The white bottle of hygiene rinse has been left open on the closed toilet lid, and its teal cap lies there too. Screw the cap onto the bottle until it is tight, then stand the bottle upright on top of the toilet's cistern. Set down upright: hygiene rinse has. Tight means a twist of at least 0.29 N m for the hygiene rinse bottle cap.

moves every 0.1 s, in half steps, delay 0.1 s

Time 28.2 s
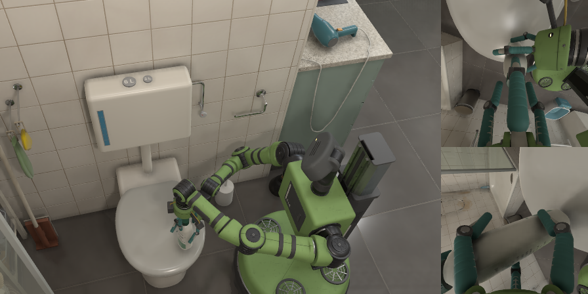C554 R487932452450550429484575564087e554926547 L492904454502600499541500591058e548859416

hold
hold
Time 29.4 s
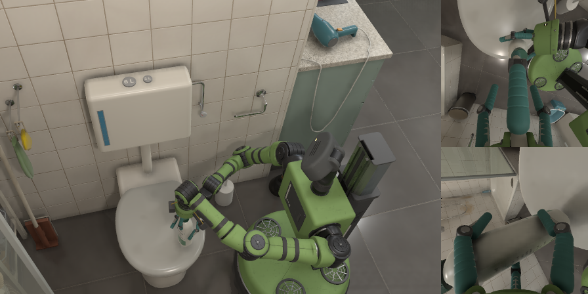C554 R487929456446550433488575565087e555926548 L494886448499599513537488592074e550852407

R494446548500524500500 L522448440542486505500
R494428555500526500500 L519458451536488504500
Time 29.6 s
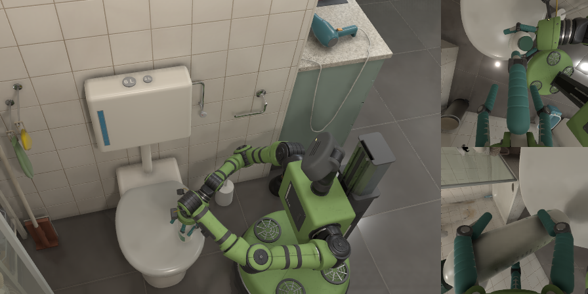C554 R487926460442550436492575566087e556926549 L496881442497597525534478591074e552852396

R493412561500528500500e478476514 L513468464531490504500
R493392565500530500500e465466512 L509478478523494502500
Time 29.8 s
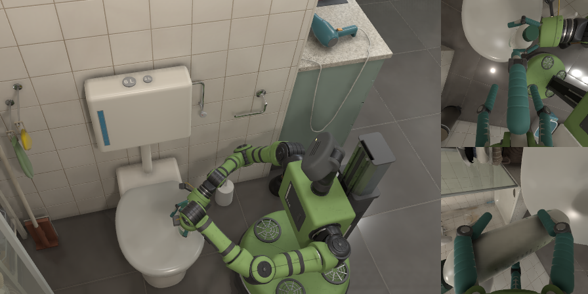C554 R486921464437550440497575566087e556925550 L497878438495594534531469590074e554854387

R493380570500532500500e452456508 L504486487519494502500
R494370573500534500500 L504492491517496502500
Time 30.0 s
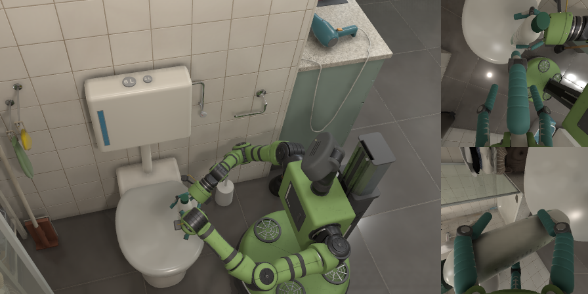C554 R486912469432550446503575566087e554923551 L498876436493591541530463588074e555855382

R493368574500534500500 L503492493516494503500
R493366574500534500500 L503492495516494503500
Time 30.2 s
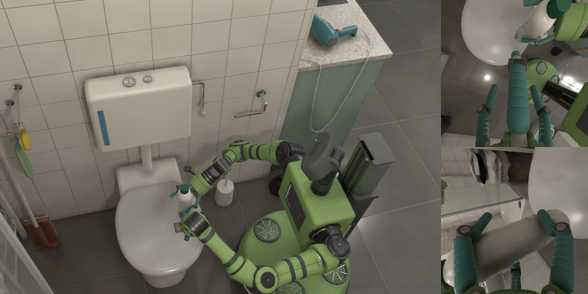C554 R485902475428550452509575566087e549919552 L498876436492589545529459587074e556857380

R493366574500534500500 L503494495514494502500
R495366575501534498500e432396507 L503494495515496501500
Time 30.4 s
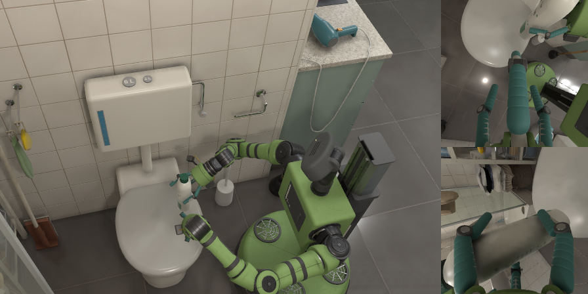C554 R484892481424550459515575565087e544914551 L498875435490587548527456585074e557858378

R495366575501536498500e440370527 L503494495515496501500
R495366575502536501500e455350543 L503492495517496502500e507524481
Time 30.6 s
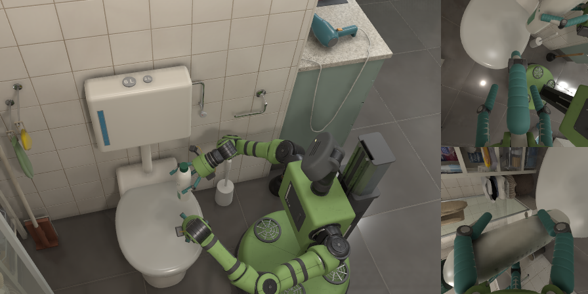C554 R484881487420550467521575563087e539908550 L498875435490585552527452584074e558859376

R495368575502536501500e470346543 L503492495516496503500
R495368575500534500500e485350540 L503492493516494503500
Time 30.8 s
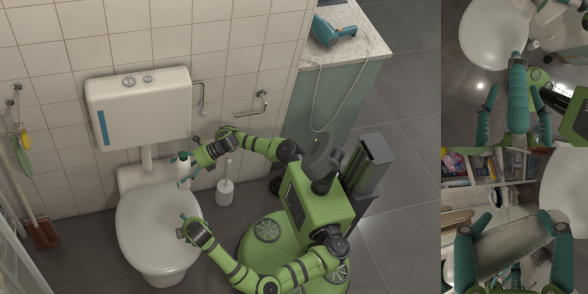C554 R483870493417551475527574561087e534896553 L499874435489582556526449582074e559861374

R495368575500534500500e494358530 L502494492516494503500
R495366575499534502500 L503492495516494503500
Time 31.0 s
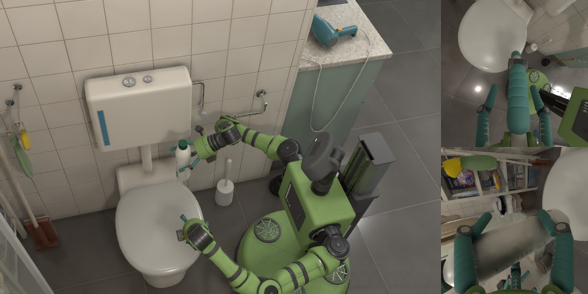C554 R483860499416551484533574558087e532884557 L499873434487580559525445580074e559863373

R497366576499534502500e512372517 L503492495515496501500
R497364574499534502500e519372511 L503492495515496501500
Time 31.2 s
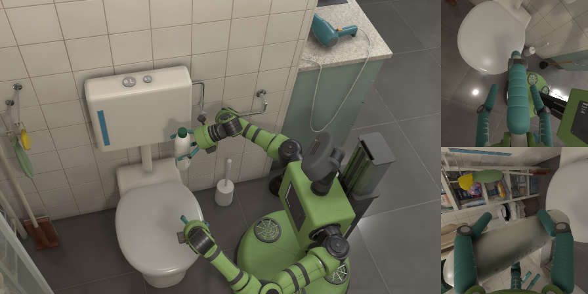C554 R482850505414551492539574555087e532873559 L499873433485577562524442578074e560865371

R498364577499534502500e528372511 L502492492514496502500
R499364575499534502500e529382501 L503494493516494503500
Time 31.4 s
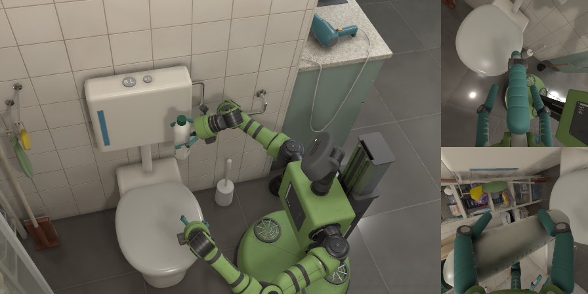C554 R482839511414551500544574551087e533863559 L499872433485574565523439575074e561866369

R497364574499534502500e534384494 L503492495516494503500
R498366572499534502500e541384489 L503492495517494502500
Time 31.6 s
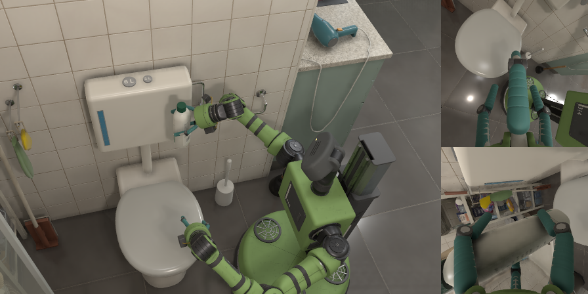C554 R482829517415551508549574547087e535853560 L499872432483571568523436573074e562867368

R499364575501534503500e545390484 L503492495516496503500
R501364576501534503500e544394473 L502492492514496502500
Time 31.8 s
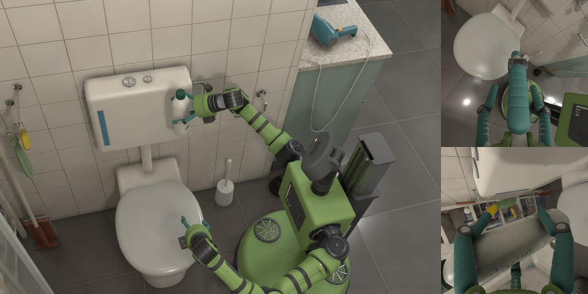C554 R481818523416552516553574542087e538844559 L499871432481568571522432570074e563869366

R499366575501534503500e544398464 L502494492514496502500
R497378576501532503500e549406464 L503492495514496502500
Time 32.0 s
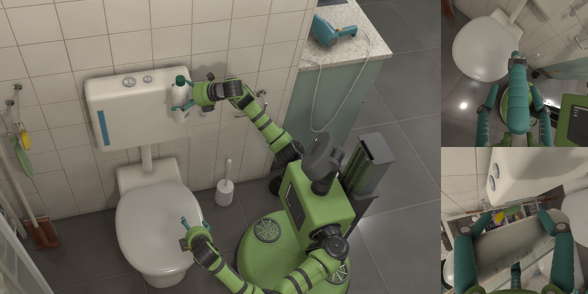C554 R481808529418552524557574537087e542835557 L499871431480565573522430568074e564871365

R493394583501530503500e546420465 L503494495513496502500
R487420596501524503500e537446478 L502496496511496501500
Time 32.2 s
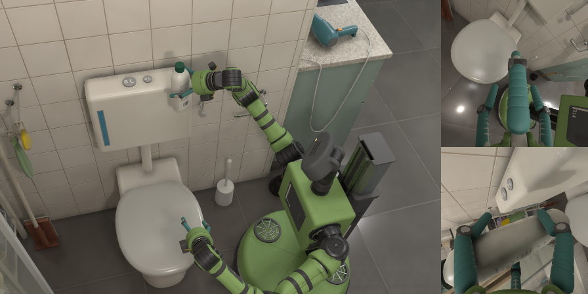C554 R480798535421552532560573531087e545827554 L499870431479562576521427565074e565872364

R482444607501520503500 L501496498
R476470615501514503500
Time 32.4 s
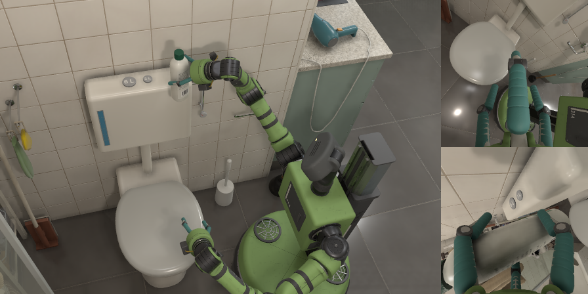C554 R480792543423552537562574527087e549821551 L500870431478559577521425563074e566873363

R472488618501512503500
R473504607
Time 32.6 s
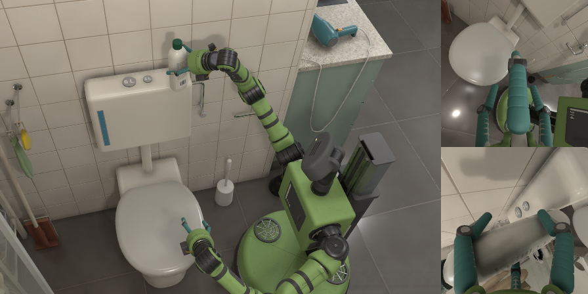C554 R478790553424551540563574524087e550820551 L500869431477559578521425563074e566874363

R476512591502506501500 L501500498
R483520563502504501500
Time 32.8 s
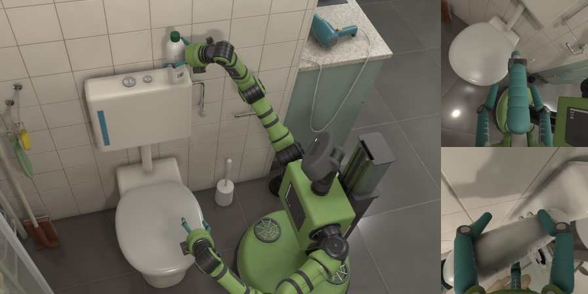C554 R475790562425551542563574523087e550821553 L500869431477559578521425563074e566874363

R490524539
R496524518
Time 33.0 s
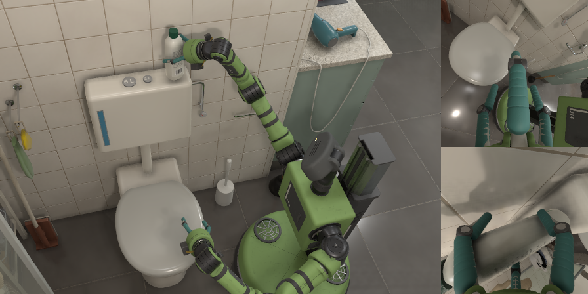C554 R474792566426551543564574523087e550822554 L500869431477559578521425563074e567874362

R498522508
R500518500
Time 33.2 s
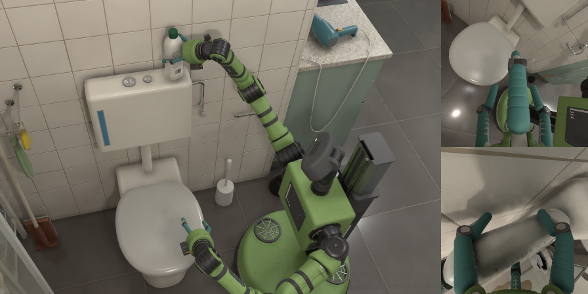C554 R473794569426550544563574523087e550824557 L500870431477559578521425563074e567874362

R501514498
hold
